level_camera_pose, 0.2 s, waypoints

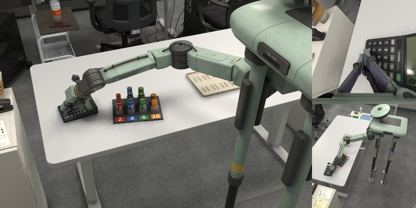R -393 909 1174, -63 73 26, 74 45 50, 0. Base. Camera 956, -1 61 80, 100 1 0
R402727544437573526574545550000 B500500500

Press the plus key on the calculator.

R402726544437573526574545550000
